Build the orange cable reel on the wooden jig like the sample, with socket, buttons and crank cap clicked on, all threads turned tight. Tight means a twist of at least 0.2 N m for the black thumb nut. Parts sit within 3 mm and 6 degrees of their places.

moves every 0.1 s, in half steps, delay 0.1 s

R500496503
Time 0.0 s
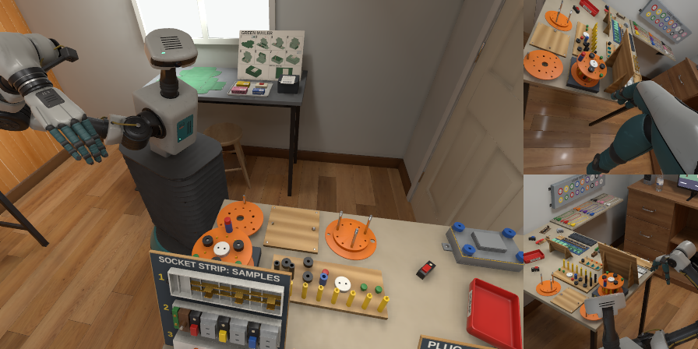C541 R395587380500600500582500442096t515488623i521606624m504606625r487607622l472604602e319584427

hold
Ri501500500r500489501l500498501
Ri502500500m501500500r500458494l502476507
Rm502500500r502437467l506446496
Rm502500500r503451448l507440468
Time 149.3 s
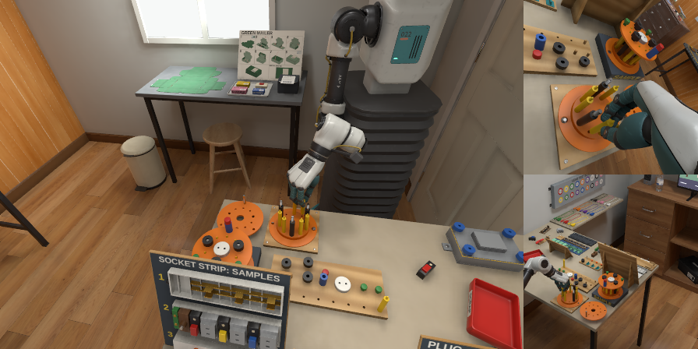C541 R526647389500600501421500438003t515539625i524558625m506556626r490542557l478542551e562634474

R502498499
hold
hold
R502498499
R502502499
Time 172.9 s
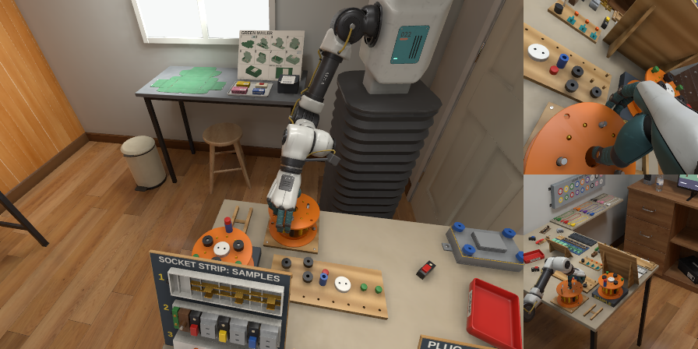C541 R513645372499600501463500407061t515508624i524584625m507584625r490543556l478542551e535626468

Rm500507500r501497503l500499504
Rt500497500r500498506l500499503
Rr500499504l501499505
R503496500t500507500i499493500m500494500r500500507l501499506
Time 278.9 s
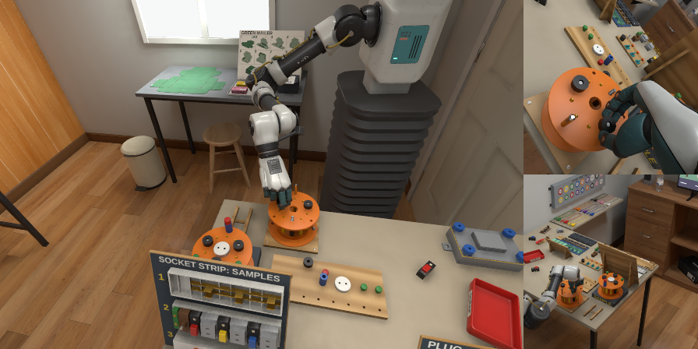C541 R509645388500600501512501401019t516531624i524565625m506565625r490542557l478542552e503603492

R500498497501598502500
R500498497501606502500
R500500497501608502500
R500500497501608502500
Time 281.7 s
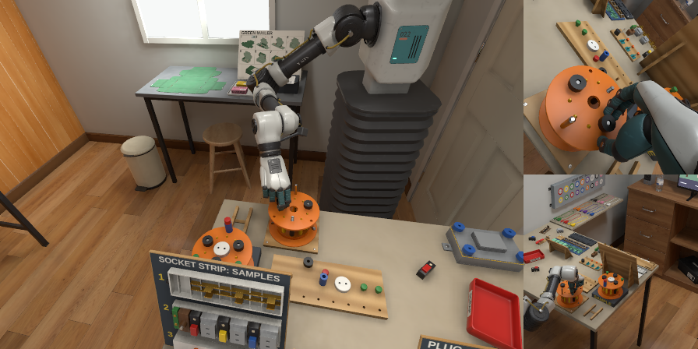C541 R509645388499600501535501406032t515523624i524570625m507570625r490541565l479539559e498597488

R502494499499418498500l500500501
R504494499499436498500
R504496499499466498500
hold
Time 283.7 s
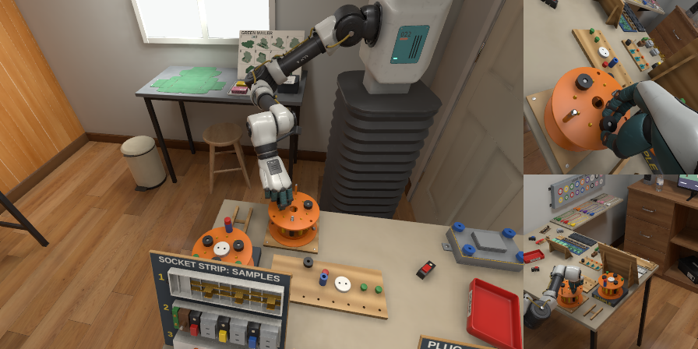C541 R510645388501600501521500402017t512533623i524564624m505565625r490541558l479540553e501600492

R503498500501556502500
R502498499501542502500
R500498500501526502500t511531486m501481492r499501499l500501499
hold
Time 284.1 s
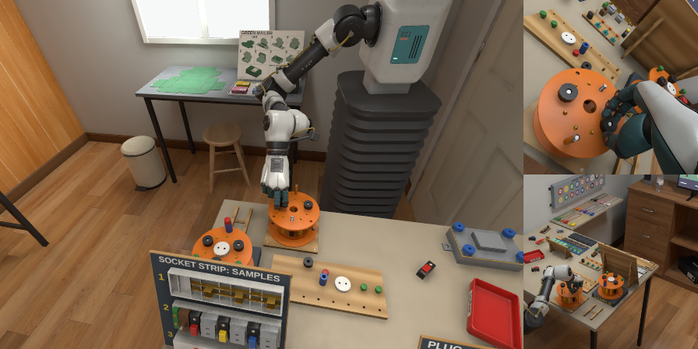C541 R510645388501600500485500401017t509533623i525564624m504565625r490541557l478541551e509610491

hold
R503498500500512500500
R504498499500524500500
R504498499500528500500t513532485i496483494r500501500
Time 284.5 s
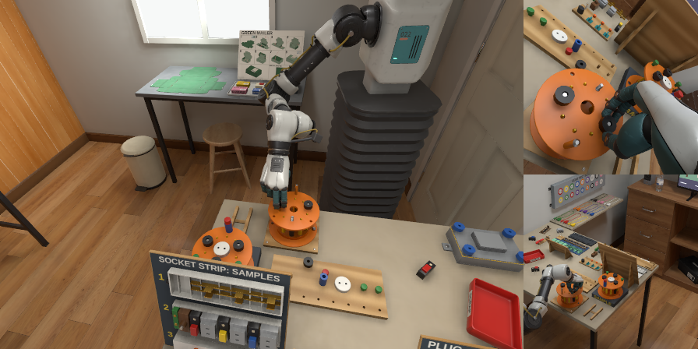C541 R510645388500600500477500403017t510533623i525564624m506565625r490542556l478542551e513614490

R504498499500530500500
R504498499501530502500
R503498498501528502500
R502498499500518500500t515532485
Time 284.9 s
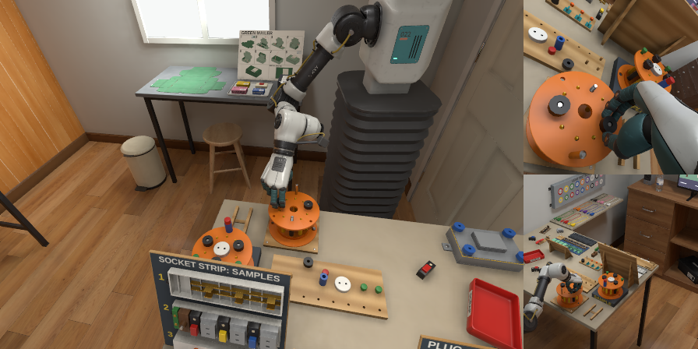C541 R510645388500600500457500410017t510532623i525563624m506565625r490543556l478542551e522621487

hold
hold
R502498499503512500500t516533484
R502498499503524500500
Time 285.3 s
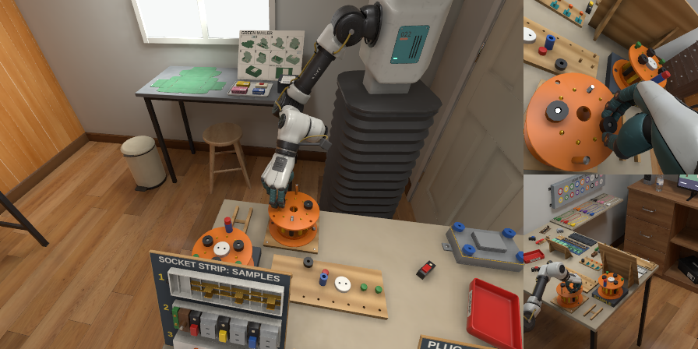C541 R510645388500600500452500412017t511532623i525563624m506565625r490543556l478542551e524623485

R503498498500530500500
R503500498500530500500
R502498499500520500500
hold
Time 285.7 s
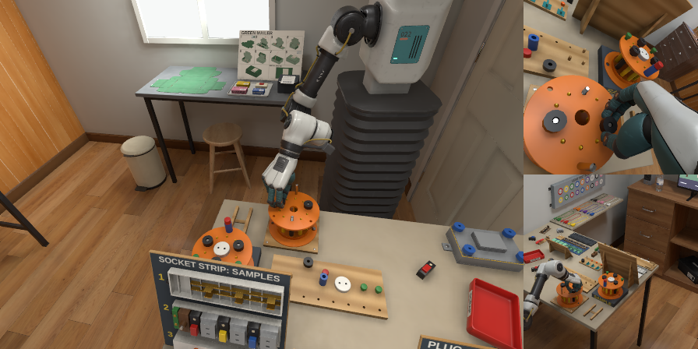C541 R510645388501600500436500423017t513532623i525562624m506565625r490543556l478542551e532627481

hold
Rt511526489i497488496m499485494
R502496499t504509498i499496499m500495499
R502494499t500499500i500501500m500501500
R503494500t500497500i500503500m500503500
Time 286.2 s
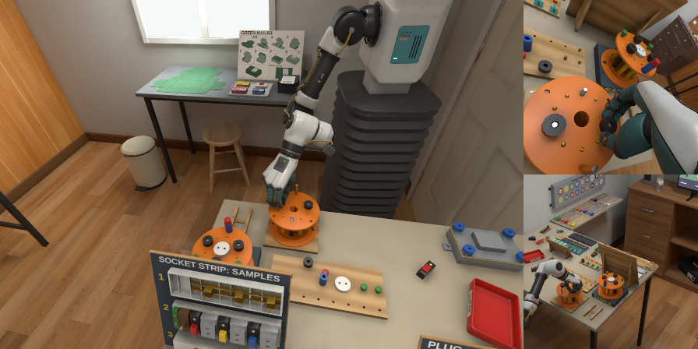C541 R510645387501600500435500424020t512530624i525563624m506566626r490543556l478542551e532627480

R503494500t501496500i500505500m500505500
Rt502492500i500509500m500507499r500499502l500498504
Rt502494501i499507501m500503500r500498506l500499503
Ri499502501r500498506l501498506
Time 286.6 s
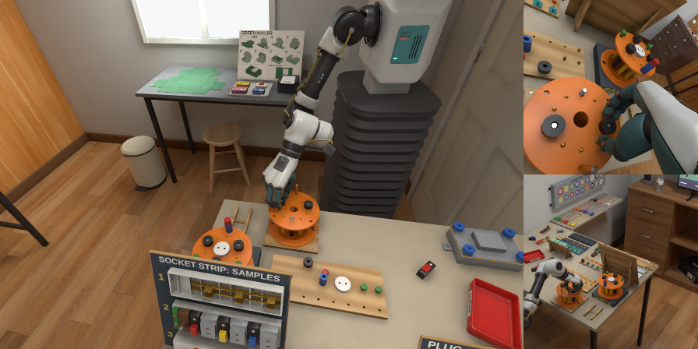C541 R510644387501600500435500424035t514523624i524572625m506572625r490541559l478540554e532627480

Rr500500502l501500503
Rr500499503l500500503
R505492496t500498500i500502500m500502500r500499503l500500502
R507484490
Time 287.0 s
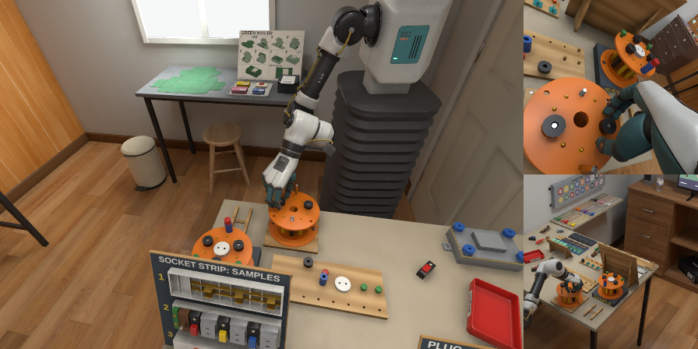C541 R510644387501600500435501424035t515521625i524571625m506572626r490540564l478540558e532627480

R508476481500494500500r500500502
R510470477500486500500i500501500l501500501
R513462470500476500500
R517450459500468500500
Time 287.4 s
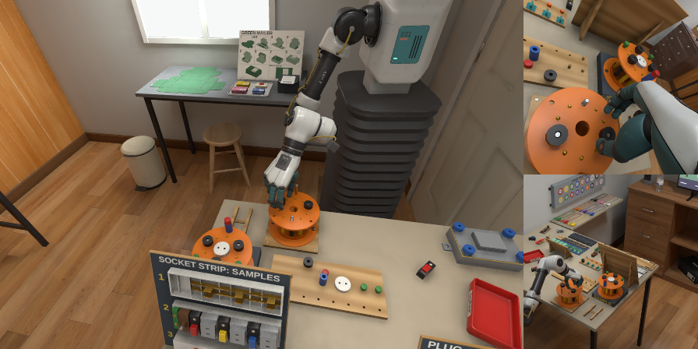C541 R512638382501600500442501418039t515520625i524574625m506574626r490540566l479540559e532626474

R520444450500464500500l500499501
R522448446500462500500
R523464445498462501500
R523484447498464501500
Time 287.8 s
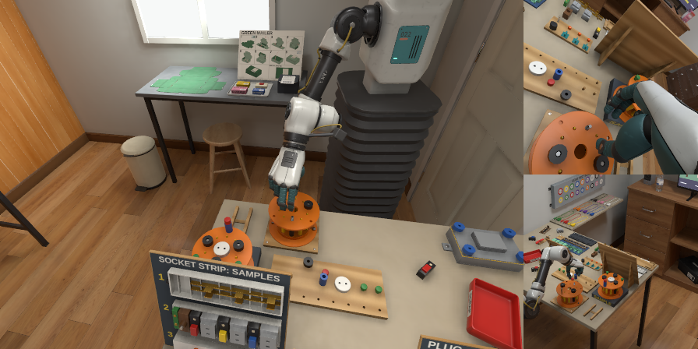C541 R516629371500600500467500406039t515520625i524574625m506574626r490540566l479539560e532623461

R523508450500462500500
R519526453500462500500
R519546455499464498500
R519560455499464498500
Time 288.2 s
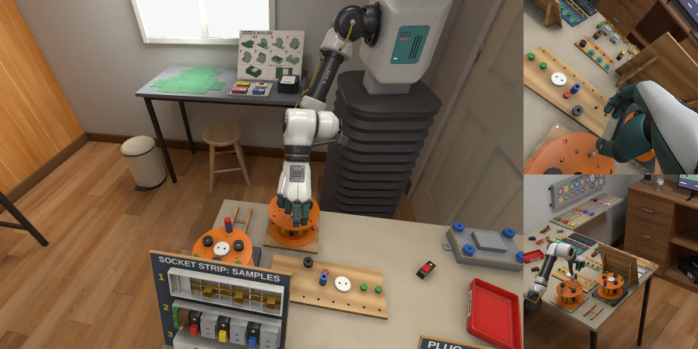C541 R521634361500600501494501400039t515520625i524574625m506574626r490540566l479539560e535621454

R519566458498462501500
R518564461498462501500
R516560468498468501500
R514558472497476500500
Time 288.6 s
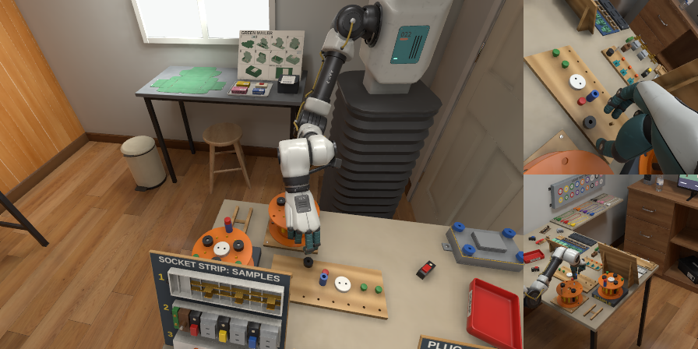C541 R524649352500600501521501402039t515520625i524574625m506574626r490540566l479539560e539620448

R510554480499484498500
R507550490
R505534496
R503514500
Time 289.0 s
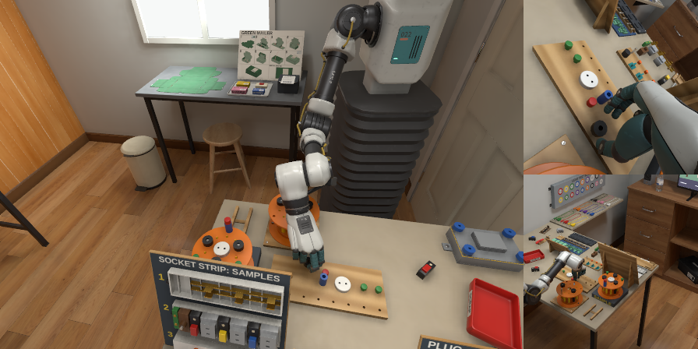C541 R525660349501600501528501404039t515520625i524574625m506574626r490540566l479539560e542620446

hold
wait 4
R501494502
hold
hold
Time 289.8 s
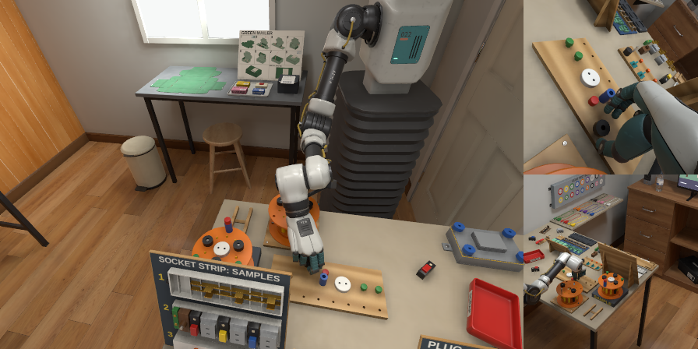C541 R525660349501600501528500404039t515520625i524574625m506574626r490540566l479539560e542620446

hold
R502506503500500503500t500511500i500489500m500489500
R504516505t501505499i500498499m500498499l500500499
R504518505498500501500t500504500i500496500m500496500
R502512503t500504500i500495500m500495500
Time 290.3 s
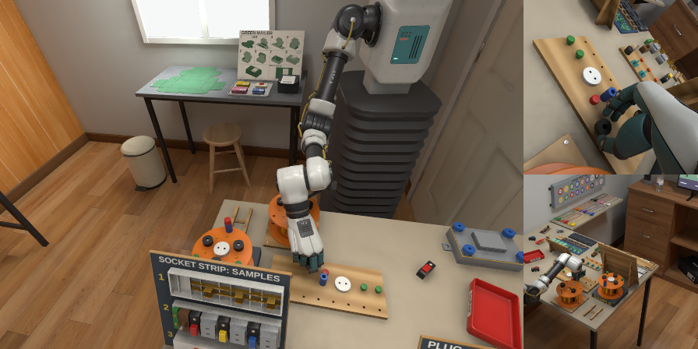C541 R525663349500600500528500404027t515526624i524568625m506569625r490540566l478539559e542620447

R502506503t500503500i500496500m500495500
Rm500498500l501500500
R501498502t501506498i499498499m500498499
Rt501511497i499495499m500496498r500500497l501501498
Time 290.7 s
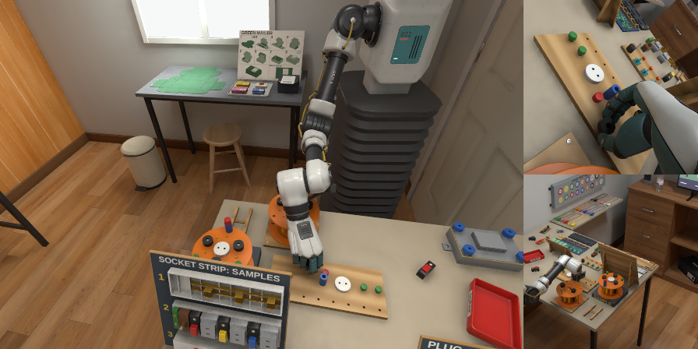C541 R525664349500600500528500404022t515528624i524565625m506565626r490540566l479539559e543621447

Rt501514496i499494498m500494497l501500497
Rr500500497l501500497
Ri499493499m500494498r500500497l500500498
Ri499494499r500500497l500500498
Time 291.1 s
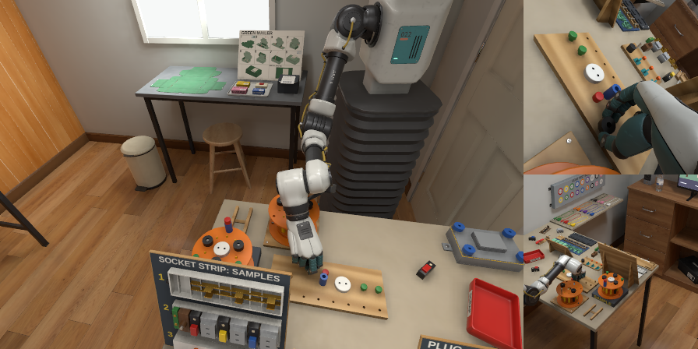C541 R525664349500600500528500404020t515530624i524564625m506564625r490540562l479539556e543621447

R501494502r500500497l500500498
R502480503
R502462506500498500500r500501497l500501498
R498452511500492500500
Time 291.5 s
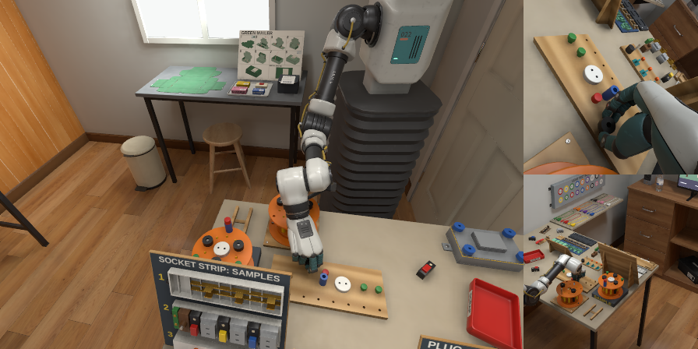C541 R525661349500600500528500404020t515530624i524564625m506564625r490540559l479539553e542620447

R497446512500482500500
R495442514500472500500i499493498r500501499l500501499
R495438516500466500500
R495434519500464500500
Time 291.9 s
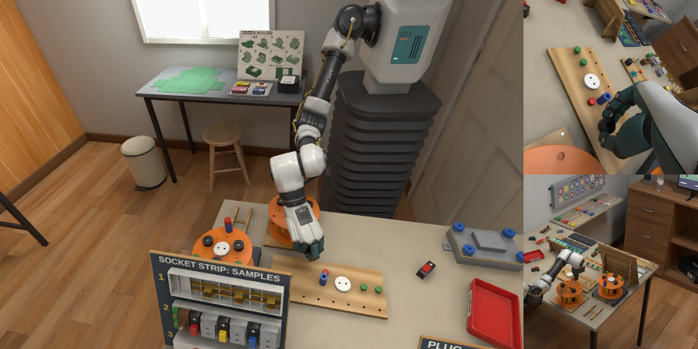C541 R524649352499600500545500411020t515530624i524564625m506564625r490541557l478541552e535617447

R495428519500464500500r499501499l500501499
R494428522500462500500
R494428522500462500500
R495436524502462499500r500502499
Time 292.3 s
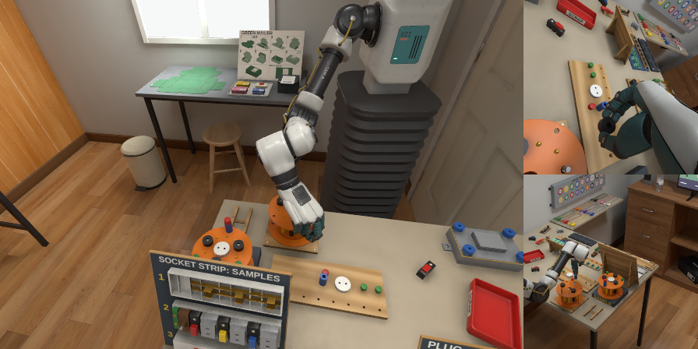C541 R522635356499600499568500427020t515530624i524564625m506564625r490542556l478542551e527611444

R494444525502462499500
R492458526502464499500
R490470530500464500500
R489496538499462498500
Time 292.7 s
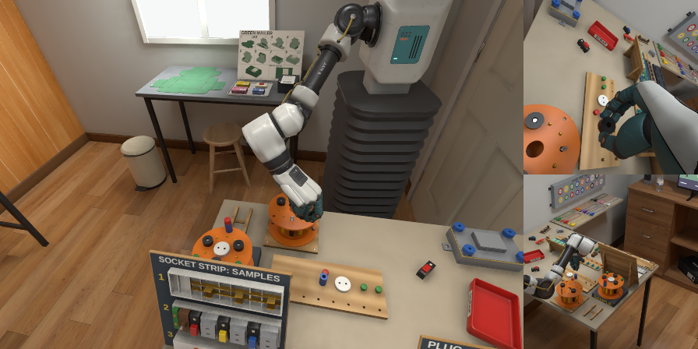C541 R520626362499600499585500448020t515530624i524564625m506564625r490543556l478542551e522605442

R485520544500462500500
R487536542502464499500
R491542534502466499500
R494542525500478500500
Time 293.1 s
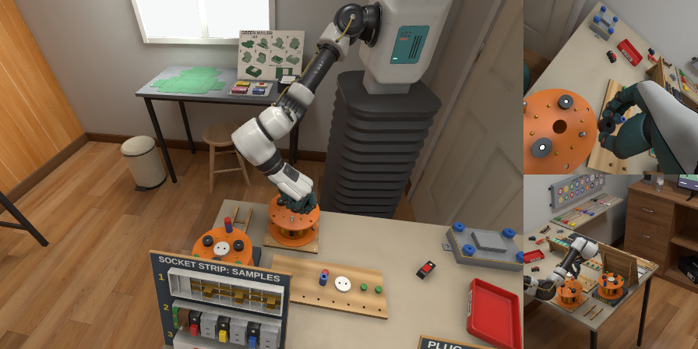C541 R517633370500600499596500473020t515530624i524564625m506564625r490543556l478542551e519605445

R498538517
R500522510
R501506504
hold
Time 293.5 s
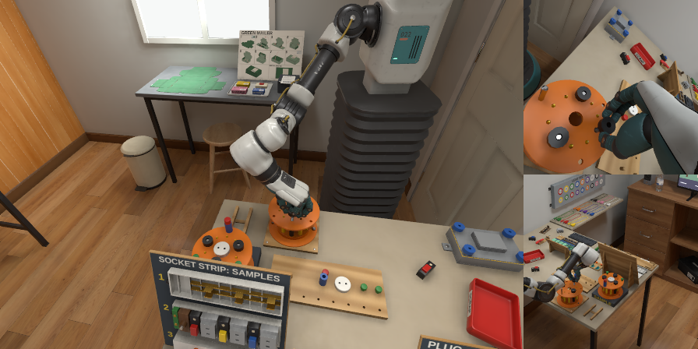C541 R516639372500600499597500477020t515530624i524564625m506564625r490543556l478542551e519606447

hold
R503500500
R501502502
R502502503
